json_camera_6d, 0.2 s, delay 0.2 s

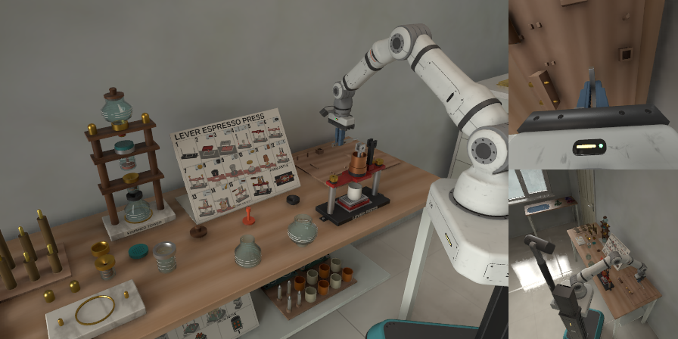R 357 -115 1559, 3 88 48, -47 -41 78, 8. Base. Camera 717, -2 -88 -47
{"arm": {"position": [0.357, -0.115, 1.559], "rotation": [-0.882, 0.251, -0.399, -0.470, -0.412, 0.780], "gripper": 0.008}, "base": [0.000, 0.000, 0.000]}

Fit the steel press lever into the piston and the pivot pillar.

{"arm": {"position": [0.360, -0.140, 1.476], "rotation": [-0.991, -0.034, 0.126, 0.127, -0.478, 0.869], "gripper": 0.000}, "base": [0.000, 0.000, 0.000]}
